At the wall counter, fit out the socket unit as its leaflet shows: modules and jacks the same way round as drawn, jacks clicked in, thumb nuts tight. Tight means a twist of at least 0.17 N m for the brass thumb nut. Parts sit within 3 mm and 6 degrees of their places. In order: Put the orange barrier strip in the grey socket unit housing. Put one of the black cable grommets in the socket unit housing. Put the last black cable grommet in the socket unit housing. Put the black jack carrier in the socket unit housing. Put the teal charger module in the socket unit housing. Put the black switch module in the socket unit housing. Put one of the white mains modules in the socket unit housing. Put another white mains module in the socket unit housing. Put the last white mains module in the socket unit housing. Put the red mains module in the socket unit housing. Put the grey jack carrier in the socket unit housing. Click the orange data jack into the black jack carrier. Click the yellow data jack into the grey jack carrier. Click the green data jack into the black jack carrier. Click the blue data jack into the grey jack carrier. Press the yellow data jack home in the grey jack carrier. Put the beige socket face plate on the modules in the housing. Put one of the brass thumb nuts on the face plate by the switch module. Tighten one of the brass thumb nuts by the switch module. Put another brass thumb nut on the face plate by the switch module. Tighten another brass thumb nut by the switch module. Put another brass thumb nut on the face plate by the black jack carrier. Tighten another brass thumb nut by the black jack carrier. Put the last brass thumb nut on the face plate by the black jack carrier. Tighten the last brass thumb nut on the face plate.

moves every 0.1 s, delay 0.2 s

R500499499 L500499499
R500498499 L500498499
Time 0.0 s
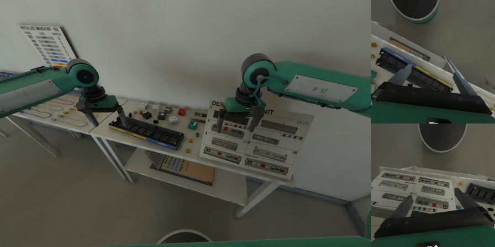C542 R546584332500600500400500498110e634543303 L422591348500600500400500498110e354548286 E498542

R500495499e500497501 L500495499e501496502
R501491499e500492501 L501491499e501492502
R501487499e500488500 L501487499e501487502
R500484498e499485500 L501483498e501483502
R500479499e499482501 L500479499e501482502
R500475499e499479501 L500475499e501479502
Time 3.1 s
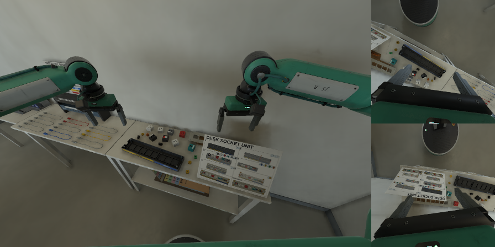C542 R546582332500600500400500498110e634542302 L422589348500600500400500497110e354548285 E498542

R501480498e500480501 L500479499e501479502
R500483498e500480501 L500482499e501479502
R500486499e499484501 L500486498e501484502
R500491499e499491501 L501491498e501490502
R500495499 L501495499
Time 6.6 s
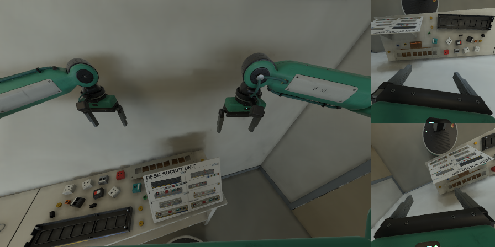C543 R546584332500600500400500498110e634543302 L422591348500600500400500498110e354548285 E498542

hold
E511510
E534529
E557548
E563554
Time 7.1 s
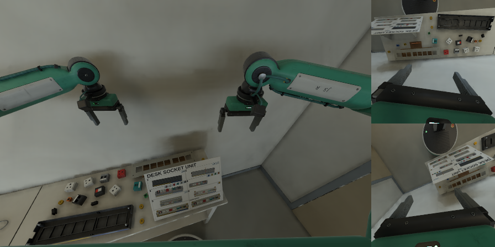C544 R548583331500600500400500500110e635542300 L424590350500600500400500500110e355547288 E499543

E548541
hold
hold
hold
hold
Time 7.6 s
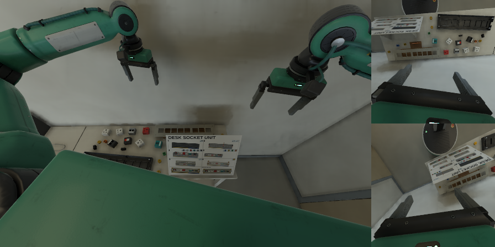C556 R572579319500600500403500524110e648538267 L456586367500600500403500524110e374543325 E514555

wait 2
R503507497 L503506497500503500460
R508517495 L507516496500506500460
R516531491 L513531495500510500460
R522543488 L518543494499515500460
R526551487 L522551492499518500460
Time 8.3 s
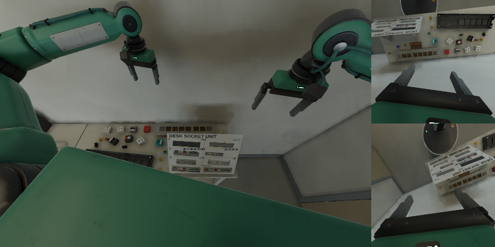C556 R574582318500600500403500525110e650540264 L458589367500600500404500529082e375545326 E514555

R527553487e513522472 L523554492500519500479e516517514
R526553486 L522554492500519499500
R525553486 L521555492499520499500
R525553486 L521555492499520499500
R525553487 L522555492500519499500e523523514
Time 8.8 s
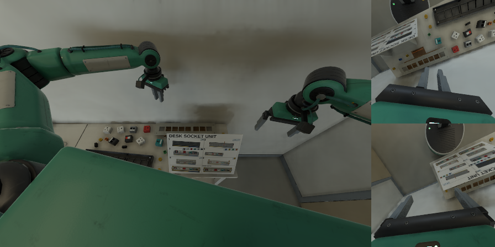C556 R587609312500600500403500525110e657552250 L469616364500600499418501557022e382554332 E514555

R525553487 L522554493500519499500e524524513
R526553487500500500500 L522554493500519499500e527524513
R526552487 L522554492500519499500
R525551487 L522555492500520499500
R521544488 L521555492500519499500
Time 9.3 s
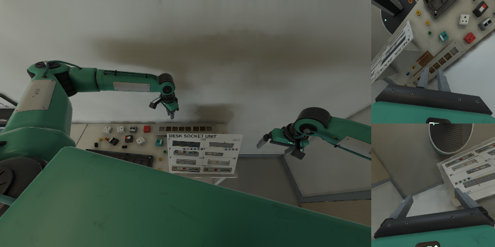C556 R600637305500600500403500525110e660562236 L481646361500600497443502582022e394567339 E514555

R516534491 L521554493500519499500
R509522494 L522556492499520499500e534529505
R504510497 L521555493499519499500e534528503
R501503498 L519552494500517498500e533528501
L517550494500516498500
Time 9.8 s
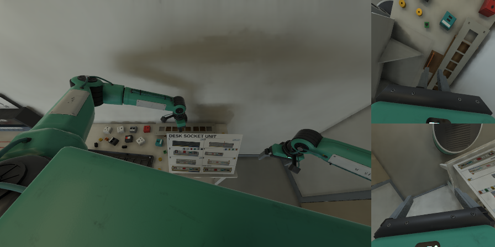C556 R610659301499600500403499525110e660568230 L493676357499600495477504597022e410583343 E514555

L511540496500511499500
L505531497501505500500
L501519499
L499511499500500499500
L499504499500500499500
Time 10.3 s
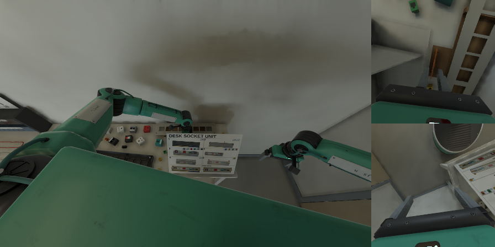C556 R611660300500600500403499525110e660568230 L500700355499600495500505600022e423596342 E514555

hold
hold
hold
hold
R498498499 L498498499
hold
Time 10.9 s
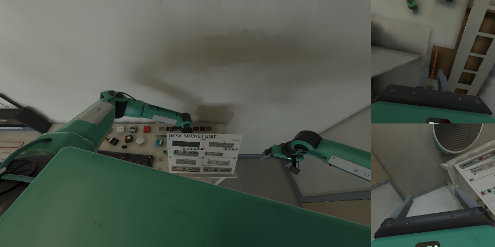C556 R611660300500600500403500525110e660568230 L500703355500600495500505600022e424598341 E514555

R498498499
hold
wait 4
L499505500
L499511500
L499515499
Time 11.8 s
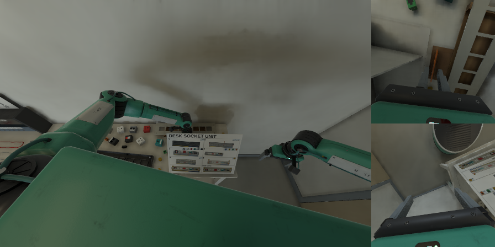C556 R611660300500600500403500525110e660568230 L500703355500600495500505600022e423597341 E514555

L499515499500501500500
L498512499
L499506500
L499502499
L499500499
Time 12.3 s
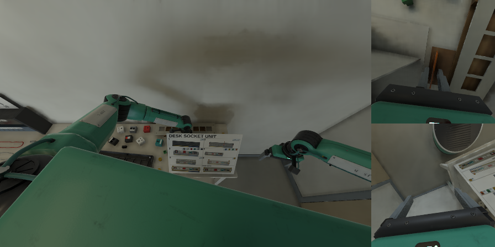C556 R611660300500600500403500525110e660568230 L500710355500600495501505600022e426602340 E514555

L499499499500500500478
hold
L499499499
hold
hold
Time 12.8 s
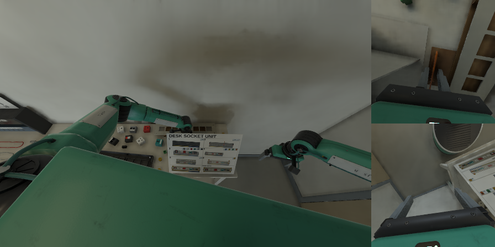C556 R611660300500600500403500525110e660568230 L500710355500600495501505600022e426602339 E514555

hold
hold
hold
R497490501 L499491499e500493503
R494479504 L499480499e497487506
R490462509e500488508 L499464499e491479508
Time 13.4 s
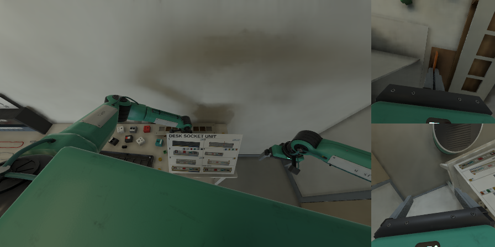C556 R611660300500600500403500525110e660568230 L500710355500600495501505600003e426602339 E514555

R487449512 L498451499e486474509
R487448512 L498442500e484469509
R489456510 L498439500e484468508
R493471507 L499438500e487468507
R496485502 L500439499e489469506
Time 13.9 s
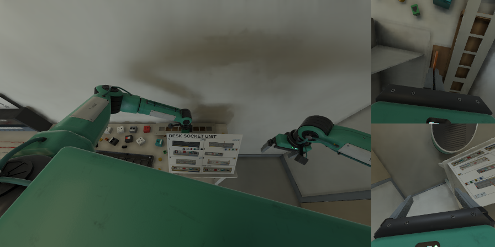C556 R606641305500600500403500525110e660562232 L500691355500600495501505600003e420590343 E514555

R498494500 L500439499e490469505
L500439499e492470504
L499438499e492469503
L499441499e494472502
L498450499e495476501
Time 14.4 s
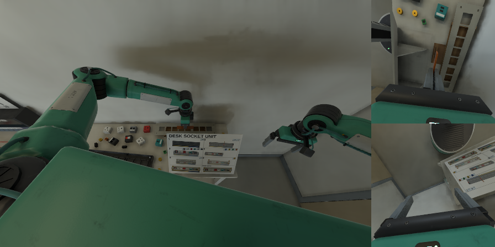C556 R605632307500600500403500525110e660560234 L500658355500600495501505600003e413573346 E514555

L499460499
L499475499
L499486499
hold
L499498500
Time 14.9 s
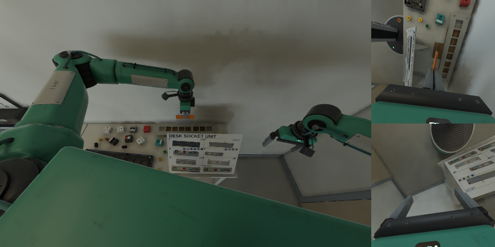C556 R605632307500600500403500525110e660560234 L500634355500600495501505600003e410561347 E514555

hold
hold
hold
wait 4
B499504504
L499499498 B497515514
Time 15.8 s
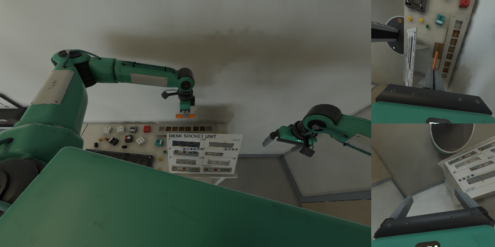C556 R605632307500600500403500525110e660560234 L500633355500600495501505600003e409561347 E514555

B494529529
L492500500 B491542542
B488552551
B487557556
L499499498501500500500 B487555554
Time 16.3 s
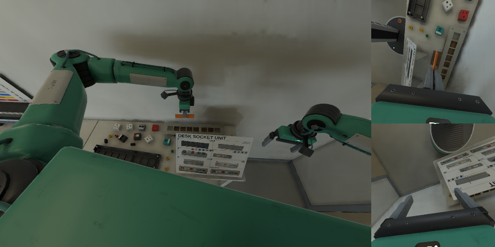C556 R603633307499600500403499525110e657560235 L498633355499600495501505600003e405561347 E514555

B489548547
B491537537
B495520522
hold
L506499499
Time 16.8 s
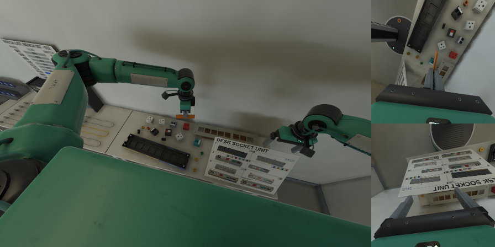C556 R606632307500600500403500525110e663560233 L501634354500600495501505600003e412561346 E514555

hold
hold
hold
hold
R498498499
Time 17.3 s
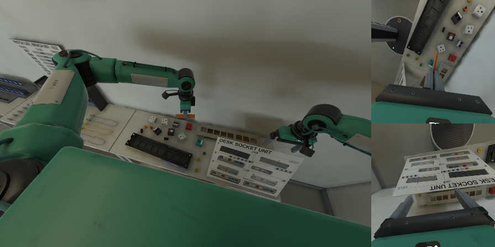C556 R604633307499600500403499525110e659560234 L500634355499600495501505600003e408561347 E514555

hold
hold
hold
L495505497500496500500
L489513494500491500500
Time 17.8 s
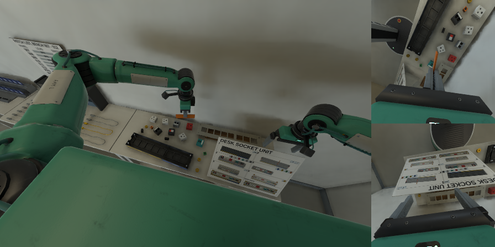C556 R605632307500600500403500525110e660560234 L500634355499600495501505600003e410561347 E514555

L481526489501484500500
L475538484501478501500
L471545481501473501500
L469547481501471501500e478523487
L468548481501471500500e477523485
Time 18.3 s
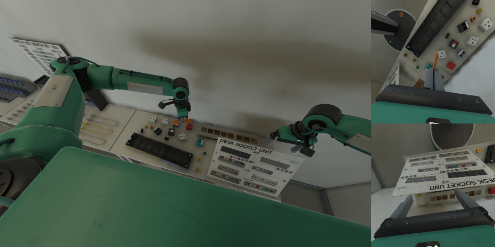C556 R605632307500600500403500525110e660560234 L494644351499600496479504598003e404566344 E514555

L469549481502471500500e479525484
L468550480502470501500
L469548480501470500500
L470546481501471500500
L471545482501473500500
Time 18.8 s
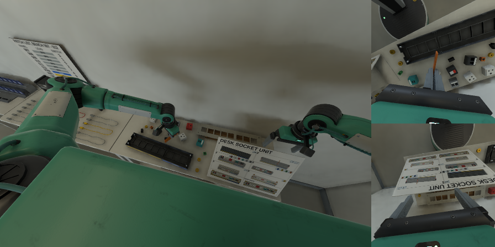C556 R605632307500600500403500525110e660560234 L477671341500600499431501573003e392580336 E514555

L479535487501480500500e491517487
L487527492501487500500e497512493
L494519496501493500500
L497516497
L498512499500499500500
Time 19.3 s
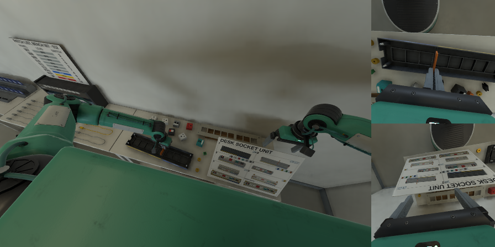C556 R605632307500600500403500525110e661560234 L465692334500600500408500539003e385590328 E514555

L499508499
hold
L500501499
hold
hold
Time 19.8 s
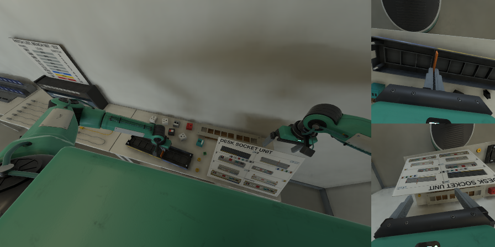C556 R605632307500600500403500525110e660560234 L464698334500600500407500536003e386594327 E514555

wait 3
L499504499
L500509499501501500500
L500511499
L500510500
L499508500
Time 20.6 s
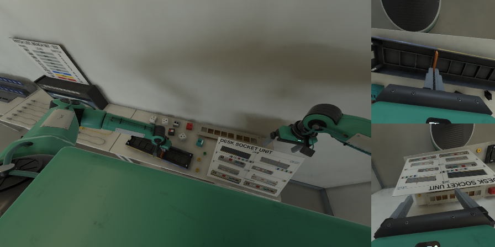C556 R605632307500600500403500525110e660560234 L464700334500600500407500536003e386595327 E514555

L499505499
L499502499
L500501499
hold
hold
